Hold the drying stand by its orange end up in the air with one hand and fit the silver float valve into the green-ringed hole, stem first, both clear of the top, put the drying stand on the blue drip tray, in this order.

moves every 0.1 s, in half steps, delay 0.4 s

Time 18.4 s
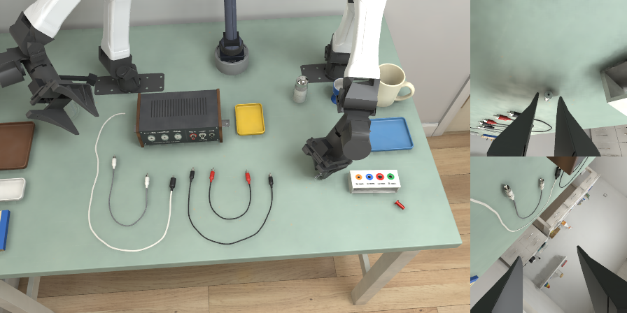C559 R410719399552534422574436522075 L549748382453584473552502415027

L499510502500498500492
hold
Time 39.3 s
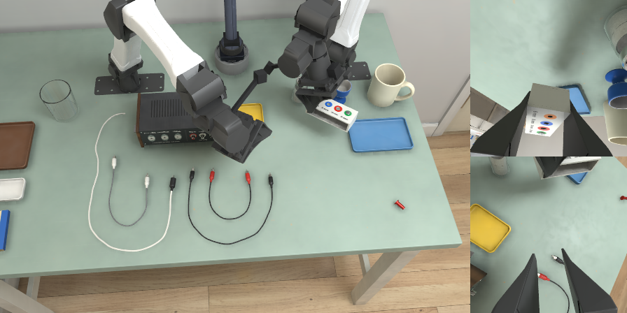C559 R513717393553584513570466438036 L549726419533590470551510585047

R476498509459498508500 L570532477506460501500
R475498506460498506500 L561542471506460501500
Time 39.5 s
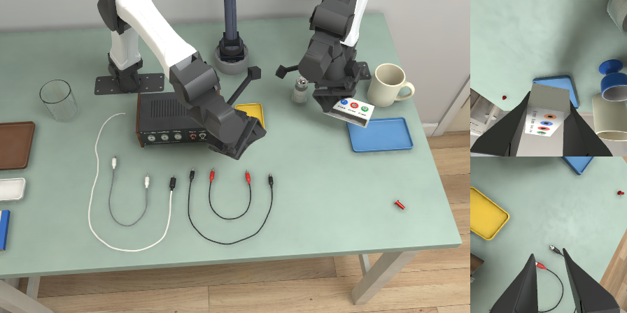C559 R510717392551586503572460444039 L558726419536590476539508592047

R477496507463500505500 L554550467505460502500
R481496507470500504500 L546554466504462502500
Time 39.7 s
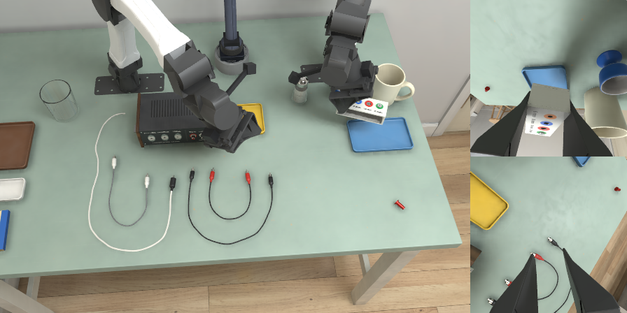C559 R507717393549587492574454451039 L567727418539591483526507596047

R488498503479502504500 L531556475504472502500
R491500500486500502500 L517552486502484501500
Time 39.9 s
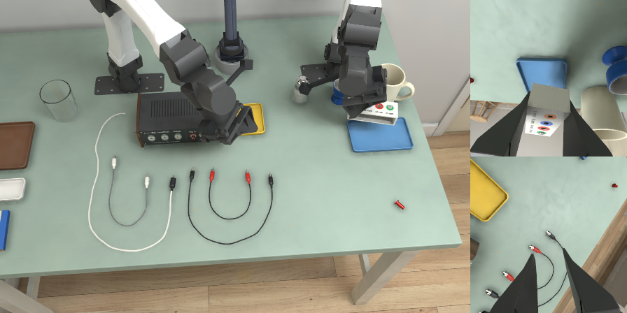C559 R505716394547586481575450457039 L573730416541591490513505599047

L506538496
L503522499
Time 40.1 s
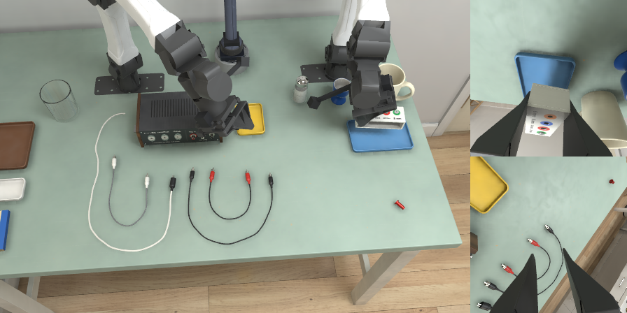C559 R503716394546585474576447462039 L577733414541591495504503600047

R500498500 L501510498
hold
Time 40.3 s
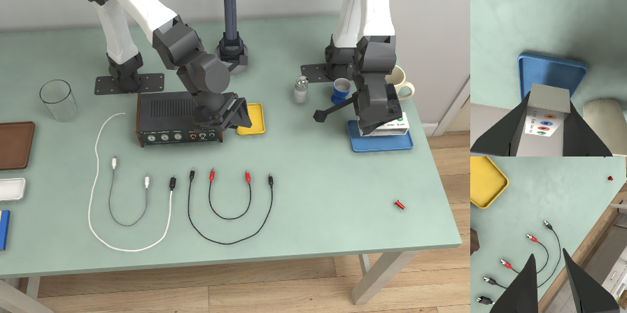C559 R502716395545583466576445466039 L581740411541591501493502600047

hold
hold
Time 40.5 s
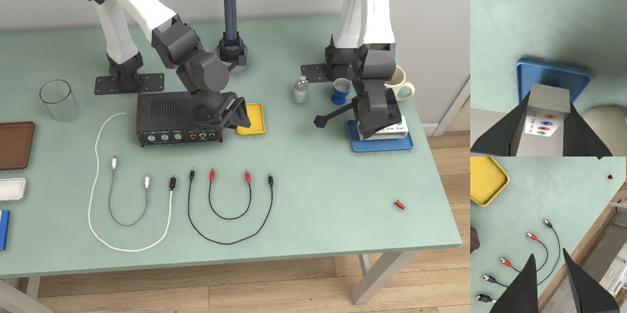C559 R501716395545582465576444467039 L581743411541591502491502600047

L502512501500498500500
L501522503
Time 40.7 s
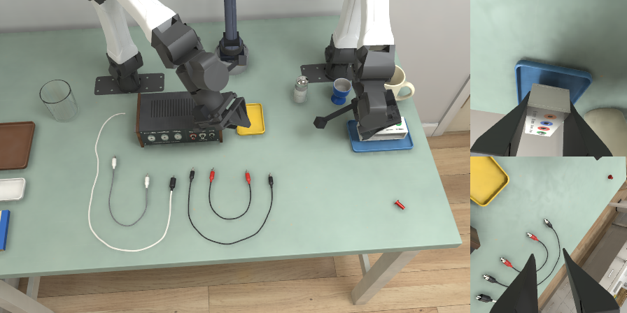C559 R501716395545582465576444467039 L581744410541591502491502600047

L501524503
L502518501
L503512499
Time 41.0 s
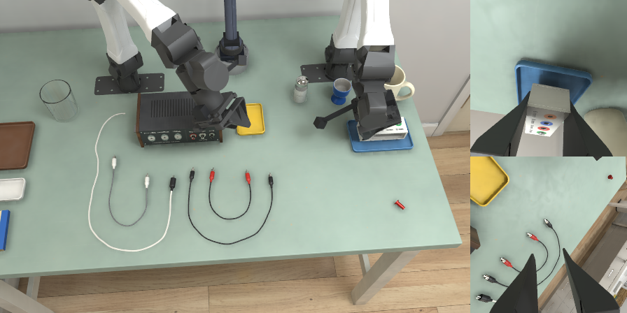C559 R501716395545582465576444467039 L581744410541591502491502600047

L501506498
hold
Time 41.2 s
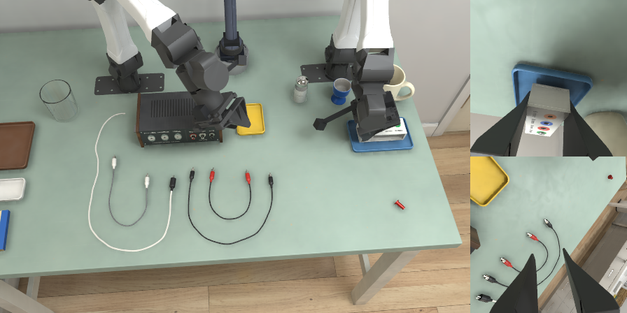C559 R501716395545582465576444467039 L582745411541591503491501600047

hold
L501504498500498500528
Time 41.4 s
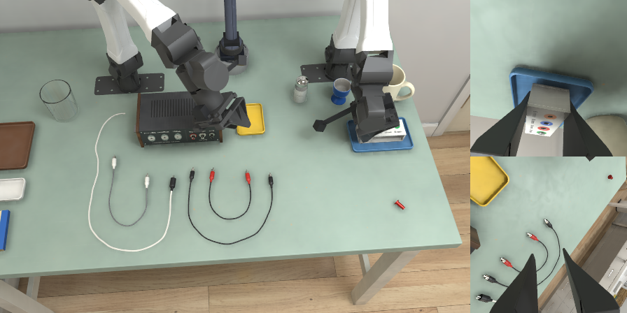C559 R501716395545582465576444467039 L582747411541591503491501600047

hold
L501502498
hold
L499496497
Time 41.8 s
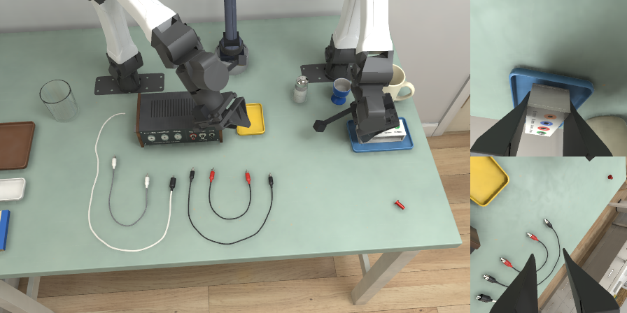C559 R501716395545582465576444467039 L582748411541591503490501600047

L497488497
L495478498
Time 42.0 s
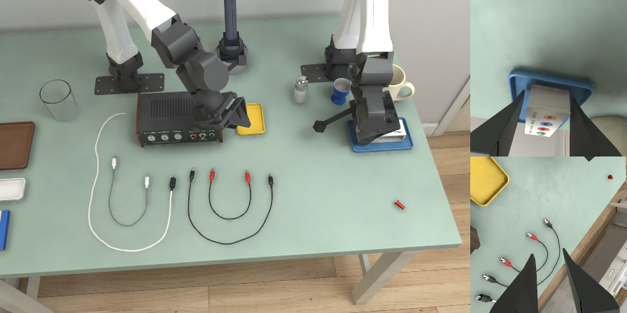C559 R501716395545582465576444467039 L582748411541591503490501600074

L492468499
L487456499
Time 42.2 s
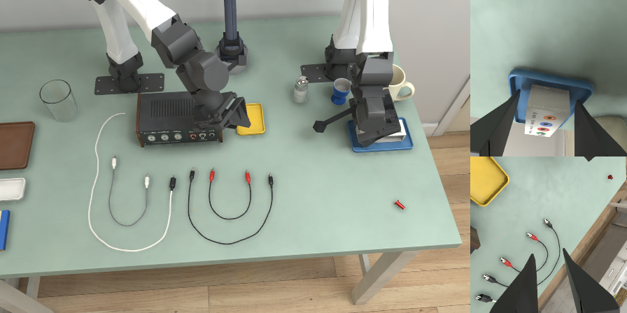C559 R501716395545582465576444467039 L582748411541591503490501600075

L483438499
L480428500
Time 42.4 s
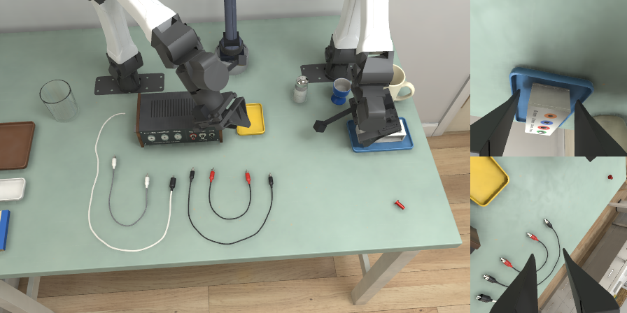C559 R501716395545582465576444467039 L581747411541591503490501600075

L482426501
L487440501
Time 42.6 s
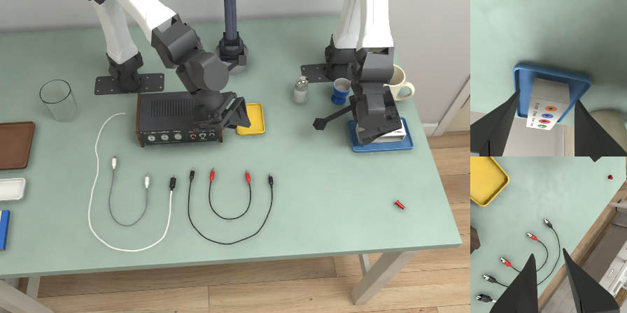C559 R501716395545582465576444467039 L581744411541591503490501599075

L491458500
L495476502
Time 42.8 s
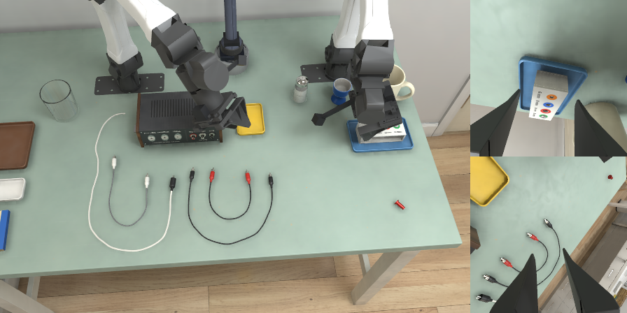C559 R501716395545582465576444467039 L579737410541591503490501599075

hold
hold
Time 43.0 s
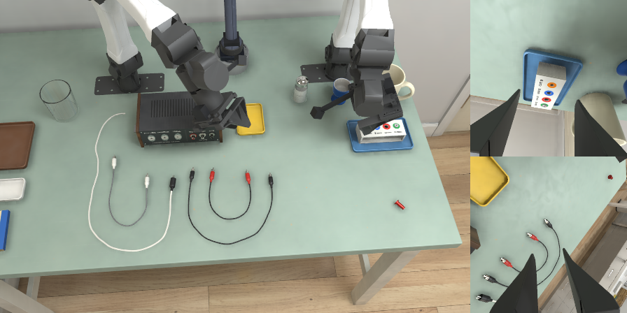C559 R501716395545582465576444467039 L577731410541591503490501599075

hold
hold
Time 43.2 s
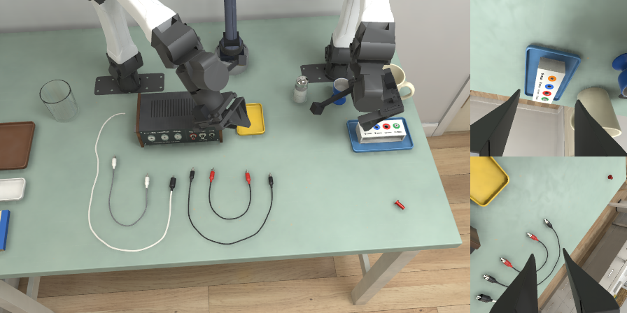C559 R501716395545582465576444467039 L577728410541591503490501599075

hold
hold
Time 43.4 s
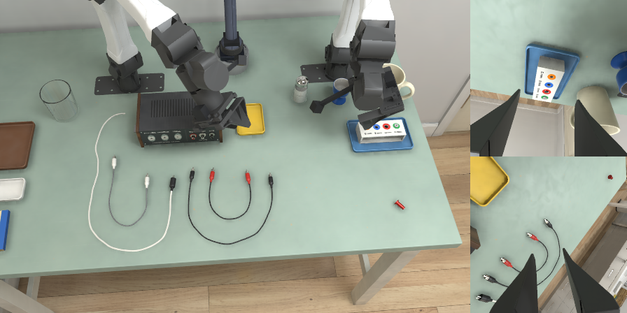C559 R501716395545582465576444467039 L577727411541591503490501599075

hold
hold
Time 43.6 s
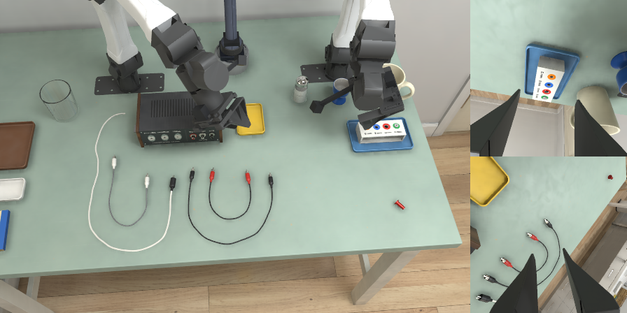C559 R501716395545582465576444467039 L577727411541591503490501599075

hold
hold
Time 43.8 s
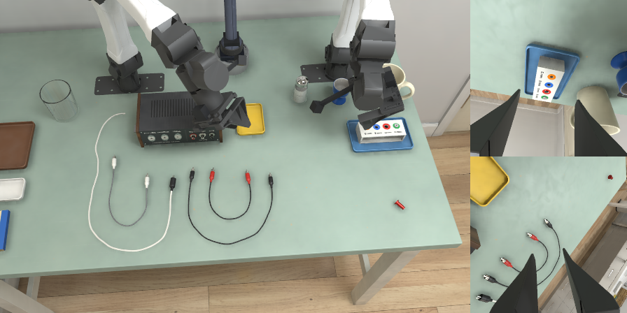C559 R501716395545582465576444467039 L577727411541591503490501599075

hold
hold
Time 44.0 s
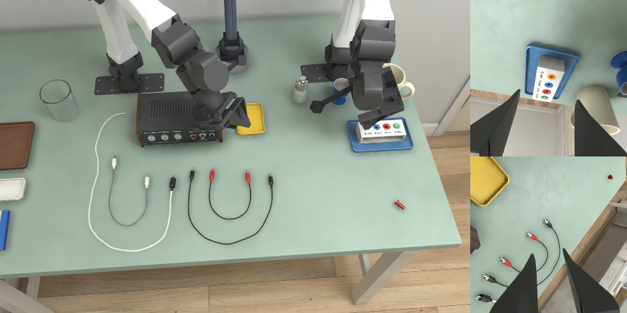C559 R501716395545582465576444467039 L577727411541591503490501599075

done
